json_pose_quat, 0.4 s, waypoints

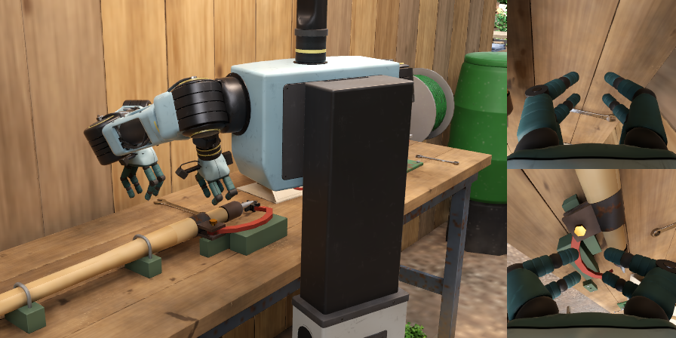R 353 59 131, 13 -23 -96, 99 -4 14, 28, tips 19 -22 109, 19 22 109, -19 22 109, -19 -22 109. L 571 178 108, -1 -2 -100, 81 59 -2, 34, tips 19 25 131, 19 -25 131, -19 -25 131, -19 25 131. Base. Camera -994 736 681, 83 -48 -30, -50 -87 0
{"right": {"position": [0.353, 0.059, 0.131], "rotation": [0.131, 0.721, 0.680, -0.033], "gripper": 0.028, "thumb": [0.019, -0.022, 0.109], "index": [0.019, 0.022, 0.109], "middle": [-0.019, 0.022, 0.109], "ring": [-0.019, -0.022, 0.109]}, "left": {"position": [0.571, 0.178, 0.108], "rotation": [0.003, 0.453, 0.892, -0.011], "gripper": 0.034, "thumb": [0.019, 0.025, 0.131], "index": [0.019, -0.025, 0.131], "middle": [-0.019, -0.025, 0.131], "ring": [-0.019, 0.025, 0.131]}, "base": [0.000, 0.000, 0.000]}

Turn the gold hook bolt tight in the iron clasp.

{"right": {"position": [0.355, 0.063, 0.131], "rotation": [0.151, 0.504, 0.847, -0.078], "index": [0.019, 0.023, 0.109], "middle": [-0.019, 0.022, 0.110], "ring": [-0.019, -0.023, 0.110]}, "left": {"rotation": [0.001, 0.454, 0.891, -0.011], "thumb": [0.019, 0.026, 0.131], "index": [0.019, -0.026, 0.131]}}
